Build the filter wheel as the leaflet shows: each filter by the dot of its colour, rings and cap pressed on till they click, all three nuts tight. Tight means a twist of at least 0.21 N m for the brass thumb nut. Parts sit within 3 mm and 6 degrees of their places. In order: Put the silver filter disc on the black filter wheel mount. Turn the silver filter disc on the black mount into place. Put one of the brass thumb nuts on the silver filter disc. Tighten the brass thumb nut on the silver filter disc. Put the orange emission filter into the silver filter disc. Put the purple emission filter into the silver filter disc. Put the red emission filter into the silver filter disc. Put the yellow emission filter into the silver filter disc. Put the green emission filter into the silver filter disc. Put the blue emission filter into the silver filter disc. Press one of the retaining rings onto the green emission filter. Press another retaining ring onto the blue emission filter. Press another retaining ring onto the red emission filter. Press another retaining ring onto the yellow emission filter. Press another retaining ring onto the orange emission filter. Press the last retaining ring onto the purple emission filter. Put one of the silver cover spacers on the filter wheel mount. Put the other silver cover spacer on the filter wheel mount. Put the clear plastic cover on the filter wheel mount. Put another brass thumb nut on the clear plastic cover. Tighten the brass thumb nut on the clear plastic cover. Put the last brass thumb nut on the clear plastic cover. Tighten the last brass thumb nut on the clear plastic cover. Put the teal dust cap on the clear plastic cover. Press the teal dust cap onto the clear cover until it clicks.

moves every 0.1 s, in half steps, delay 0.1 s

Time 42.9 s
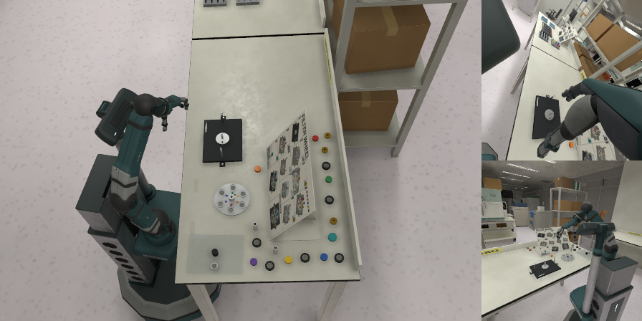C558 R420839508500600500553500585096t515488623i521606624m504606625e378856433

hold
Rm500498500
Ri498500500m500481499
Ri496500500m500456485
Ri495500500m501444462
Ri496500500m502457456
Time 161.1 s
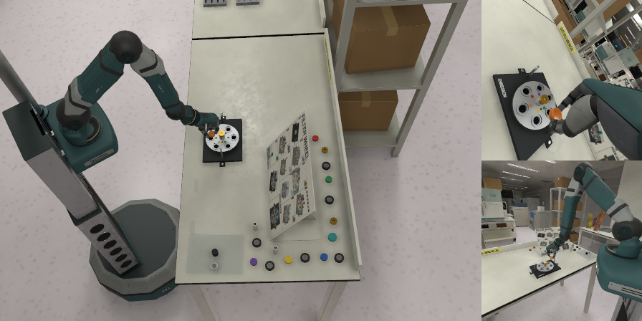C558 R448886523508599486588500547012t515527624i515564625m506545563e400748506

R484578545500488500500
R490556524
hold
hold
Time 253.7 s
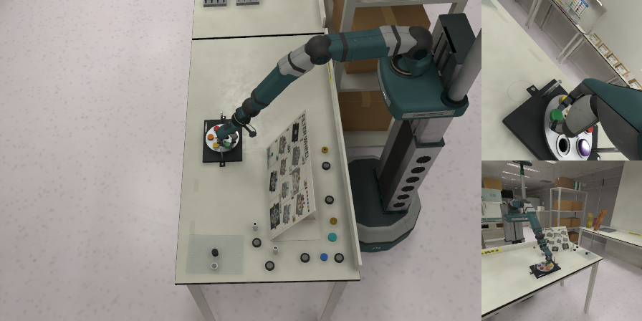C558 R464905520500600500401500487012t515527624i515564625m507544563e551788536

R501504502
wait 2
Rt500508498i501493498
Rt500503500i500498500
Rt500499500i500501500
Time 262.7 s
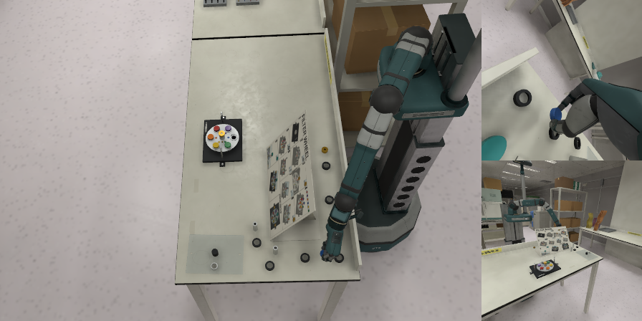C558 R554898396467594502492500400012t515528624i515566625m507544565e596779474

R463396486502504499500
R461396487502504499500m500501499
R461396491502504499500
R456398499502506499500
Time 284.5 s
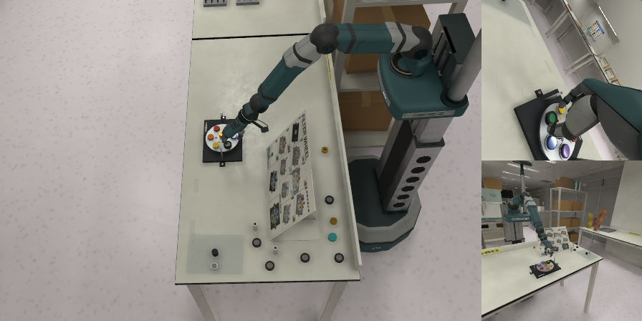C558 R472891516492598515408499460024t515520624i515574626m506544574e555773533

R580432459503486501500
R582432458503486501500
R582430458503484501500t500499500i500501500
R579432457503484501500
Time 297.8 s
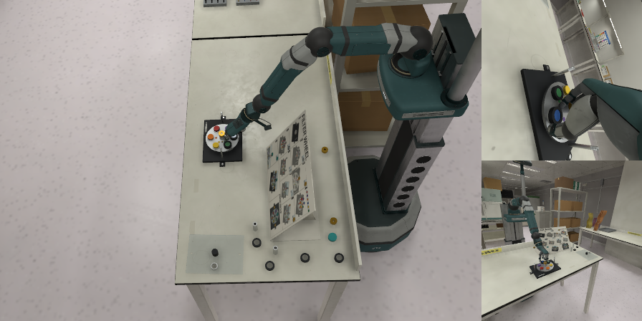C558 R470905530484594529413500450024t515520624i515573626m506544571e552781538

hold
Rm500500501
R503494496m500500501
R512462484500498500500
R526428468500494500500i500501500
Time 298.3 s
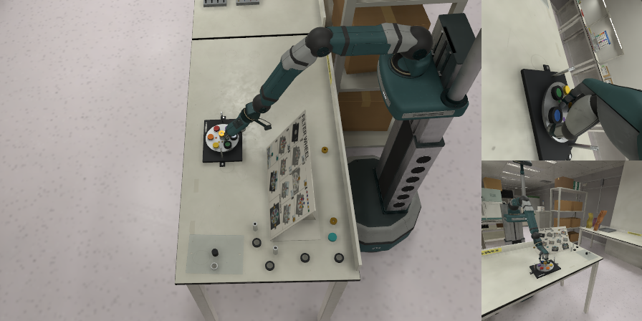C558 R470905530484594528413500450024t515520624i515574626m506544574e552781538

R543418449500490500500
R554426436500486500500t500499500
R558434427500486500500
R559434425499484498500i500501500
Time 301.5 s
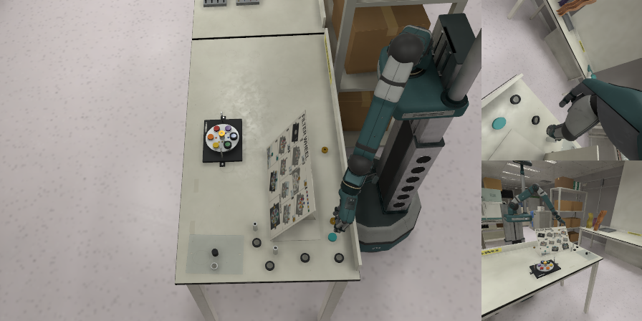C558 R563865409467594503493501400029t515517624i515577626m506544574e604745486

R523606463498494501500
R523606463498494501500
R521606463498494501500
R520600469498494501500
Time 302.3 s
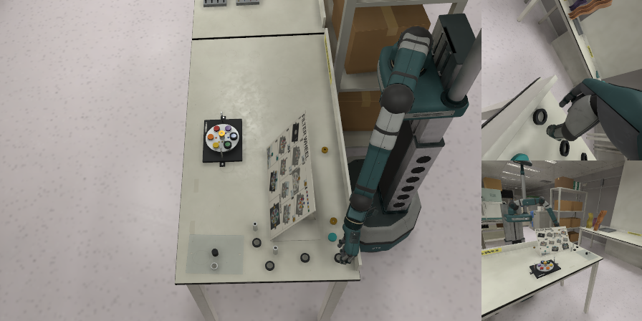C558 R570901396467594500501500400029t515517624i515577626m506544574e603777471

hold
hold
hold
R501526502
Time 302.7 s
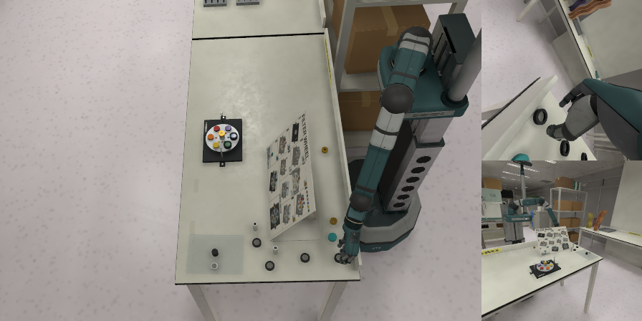C558 R570901396467594500501500400029t515517624i515577626m506544574e603777471

R501550502
R500552500
R499536498
R501524502
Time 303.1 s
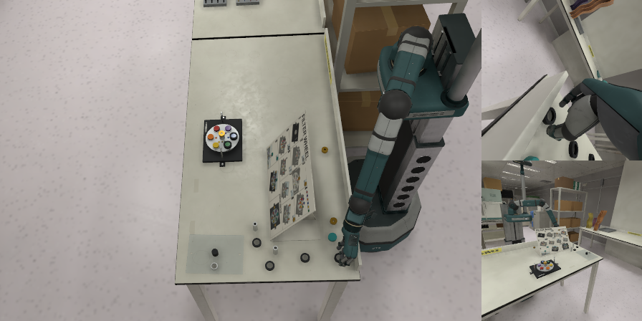C558 R570910396467594500501500400029t515517624i515577626m506544574e602785469

R501518502
R500510500
hold
hold
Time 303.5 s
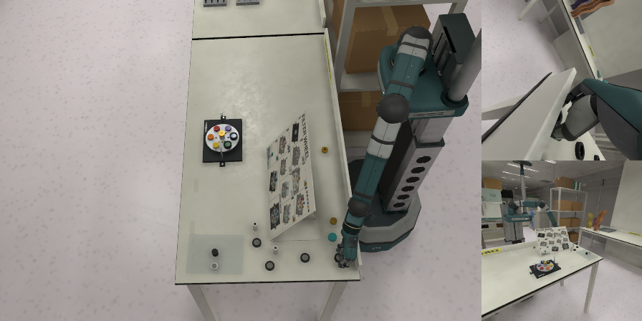C558 R570912396467594500501500400028t515517624i515576625m506544574e602787469

Rt501505500i500495500
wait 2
Rt501505500i500494500
Ri500494500
Rt500505500i500494500
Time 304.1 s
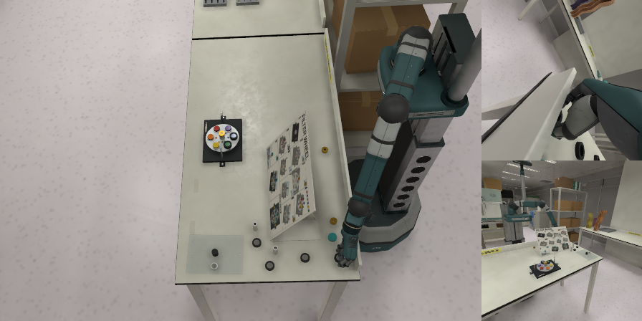C558 R570912396467594500501500400024t514520624i515573626m506544574e602787469

Rt501505500i501493500
Rt501505500i501493500
Rt501501499i501496499
Rt501505499i501493498m500500499
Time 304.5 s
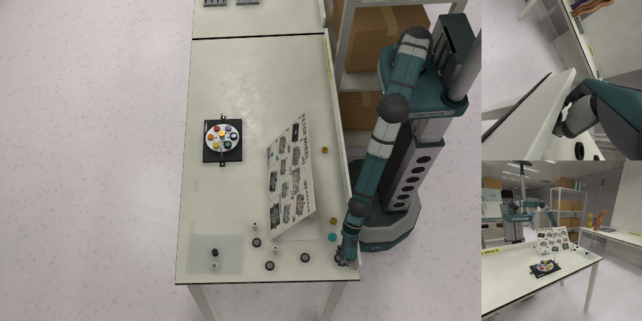C558 R570912396467594499501499400019t514523625i515569626m506544574e602787469

Rt501508498i501490497m500500497
hold
Rm500500497
Rm500500497
Rm500500497
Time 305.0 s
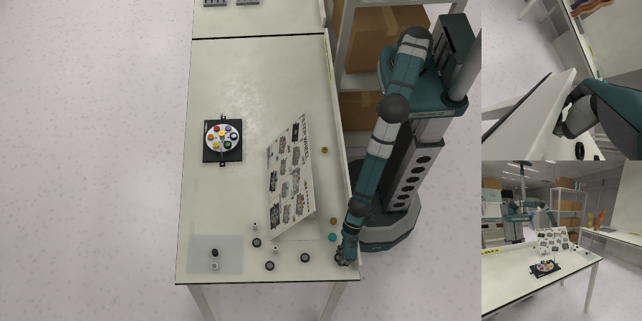C558 R570912396467594499501500400018t514523624i515568625m507544571e602787469

R499496503
R498460508m500500497
R494416515500502500500t501507499i501493499m500500497
R492392527500504500500t501506499i501494499m500500497
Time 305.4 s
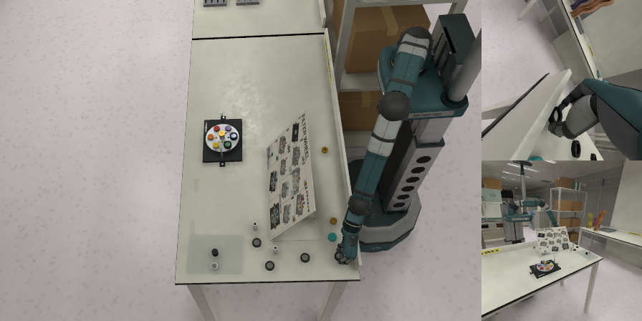C558 R569907397467594500501500400018t515523624i515568625m507544567e602784470

R489392538502504499500t501507499i501493499m500501498
R485396540502506499500t501508499i502492498m500501498
R485396540502506499500m500501498
R486394542502506499500i501492498
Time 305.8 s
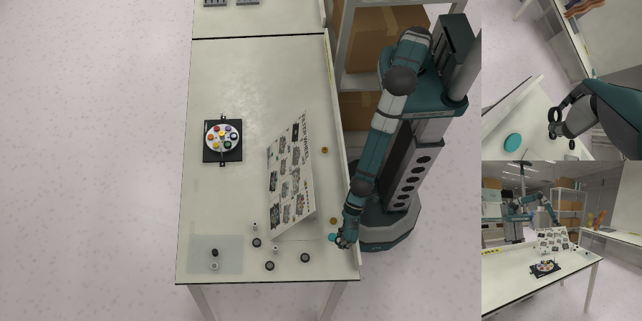C558 R567882405467594501497500400019t515523624i516567625m507545564e603758478

R484394543502506499500
R484396543502506499500t501509498m500500499
R483396544504506498500
R477398546504508498500
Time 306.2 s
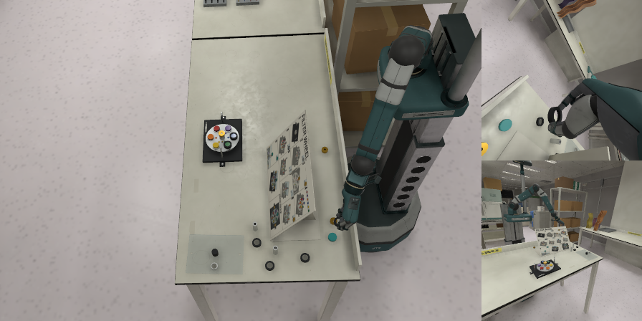C558 R565860414468595503493500400018t515523624i515567625m507545563e605740490

R470402550502508499500
R460412556502512499500
R445424562502514499500
R430442568502518499500
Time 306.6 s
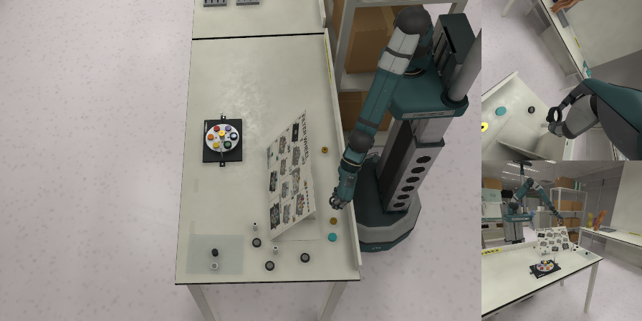C558 R557842425468595506484501401018t515523624i515567625m507545563e608728503

R420462571502520499500
R411482571500522500500
R407496568500522500500
R406506569500522500500
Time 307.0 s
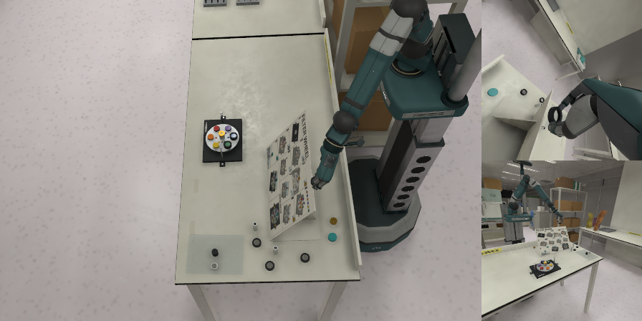C558 R543837438470595510471501404018t515523624i515567625m507545563e605725510

R406510569500522500500
R407512571501522502500
R409518572501522502500
R411524571501520502500
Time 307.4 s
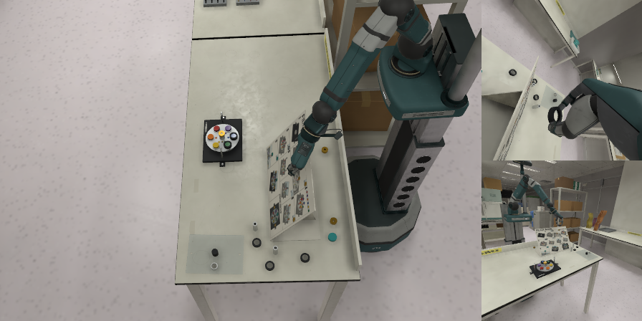C558 R522840454472595516455501411018t515523624i515567625m507545563e596728514

R414528572501520502500
R417532574501520502500
R422536579498520501500
R426538581499520503500
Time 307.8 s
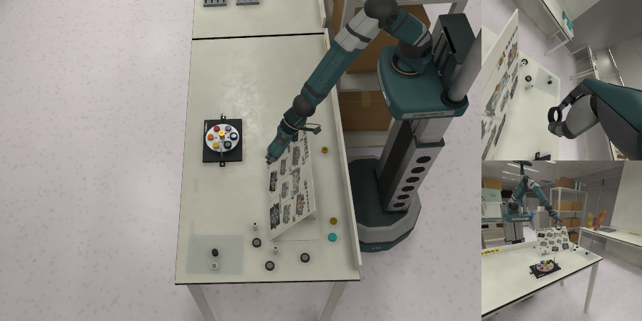C558 R507846467474595519444501417018t515523624i515567625m507545563e588731516

R428540582501520502500
R431542583500518500500
R434544584500518500500
R436544583501518502500
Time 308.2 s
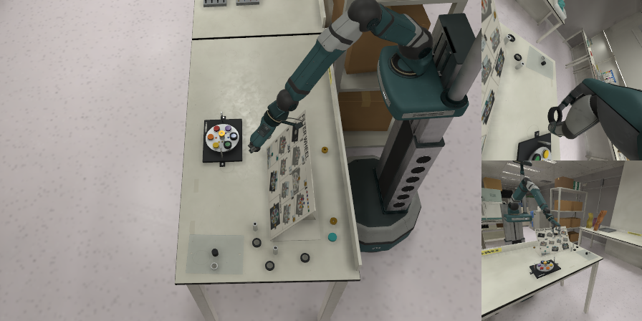C558 R493854484477595523433501426018t515523624i515567625m507545563e579738520

R436542583499518503500
R437542584499518503500
R437544584501518502500
R437544584501516502500
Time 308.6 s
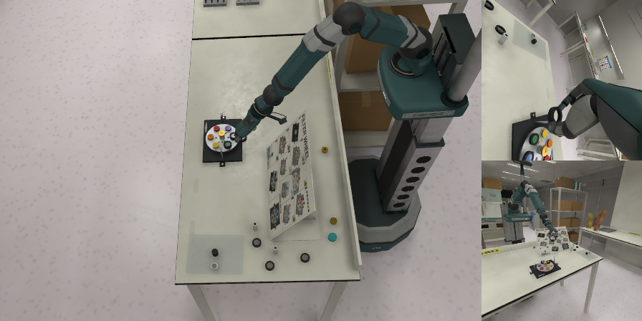C558 R480863501480595525423500436018t515523624i515567625m507545563e569746526

R437544584501516502500
R437542584500516500500
R437542584500516500500
R438544584501514502500
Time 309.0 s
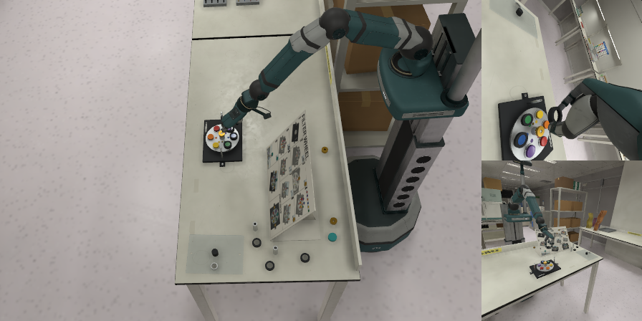C558 R467873519483595527416501445018t515523624i515567625m507545563e561757533

R438546584499514503500t500508499
R442554577499514503500
R449566569501512502500
R463584550
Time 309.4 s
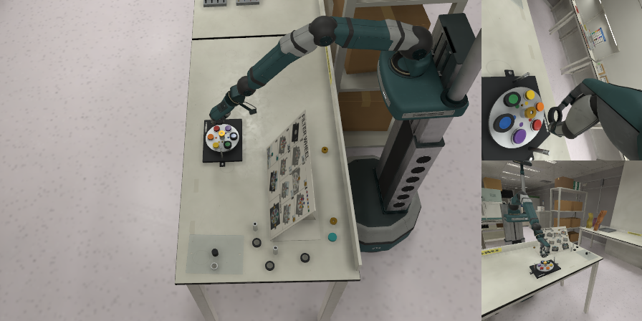C558 R455884536486595529411500454019t514523624i515567625m507545563e554772541

R479592528501504502500
R492564511
R498524501
hold
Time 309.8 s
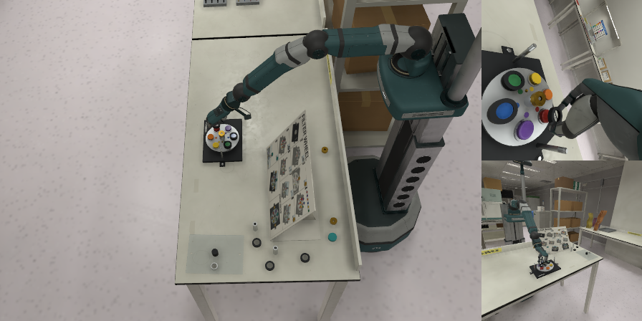C558 R451898541486595530410500457019t514523625i515567625m507545563e550790544

Rt500506498i501495499m500500501
Rt500505499i501497500m500499502
Rm500499503
Rm500499503
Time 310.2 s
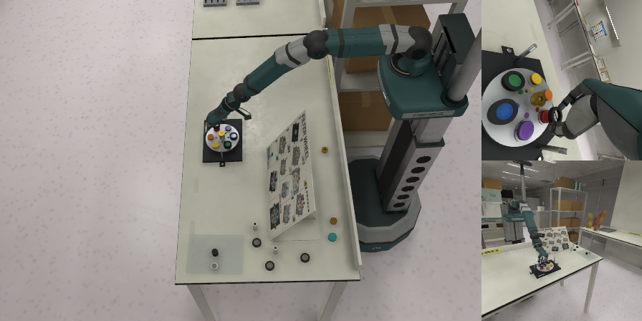C558 R451898541486594530410500457018t514523624i515569626m507544564e550790544

Ri500495499m500500503
hold
hold
R500508500
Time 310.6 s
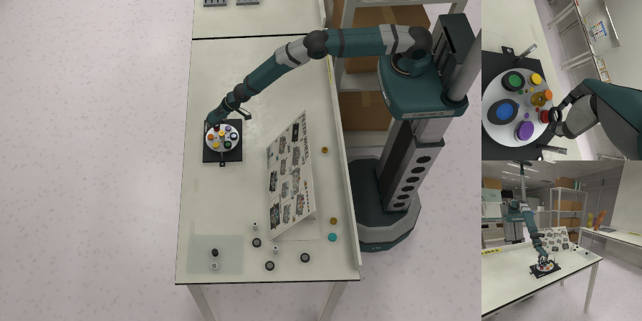C558 R451898541486594530410500457018t514523624i515569626m507544567e550790544

R501516502
R501520502
R498518501
R500516500
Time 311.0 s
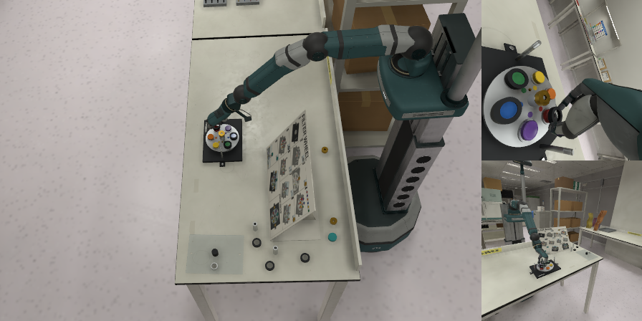C558 R451902541486594530410500457018t514523624i515568626m507544567e550794544

R500514500
R500512500
R500510500
R500508500
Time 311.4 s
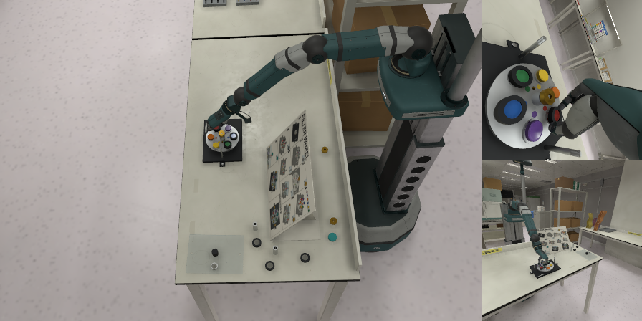C558 R451905541486594530410500457018t514523624i515568626m507544567e550796544

R500508500
hold
hold
R500502500t502506499i501494499
R500498500t502507499i501493499m500500499
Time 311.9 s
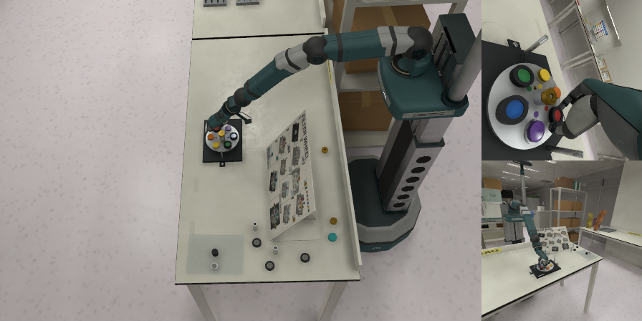C558 R451905541486594530410500457018t514523624i515568626m507544567e550797544

Ri501492498m500500498
Ri501493499
Rt501504499i501496499
Rm500500501
Rt500503499i500497499
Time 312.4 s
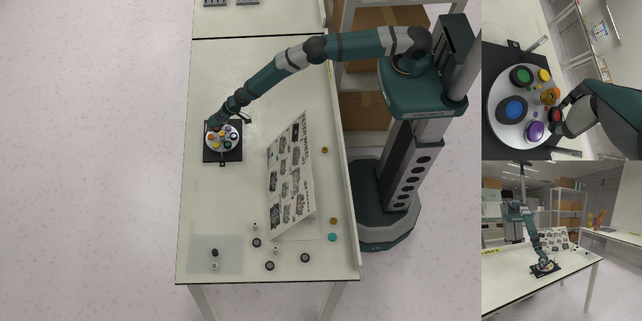C558 R451905541486594530410500457019t515523624i515569626m507544566e550796544

Rt500501500i500499500m500500501
Rt500499500i500501500m500500499
Rt500497500i500503500
Rt500496500i500504500
Rt500496500
Rt500499500i500504500m500500503
Ri500502500m500500506
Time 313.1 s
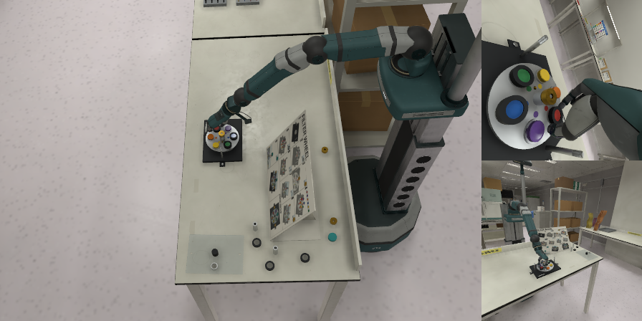C558 R451905541486594530410500457024t514519624i515572626m507544565e550797544

hold
Rm499500506
hold
hold
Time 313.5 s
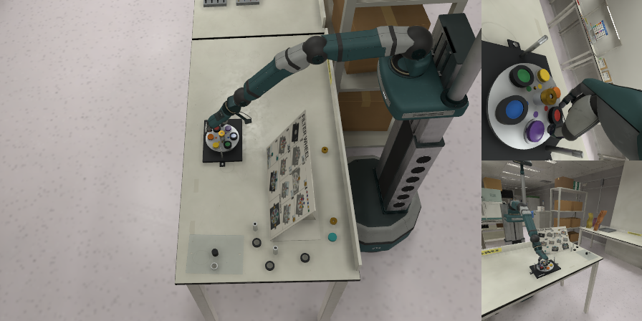C558 R451905541486594530410500457025t515519624i515574626m507544571e550797544

R507466480500496500500m500500501
R515436456500494500500
R523430429499488498500
R529448411500486496500t501499500i500501499
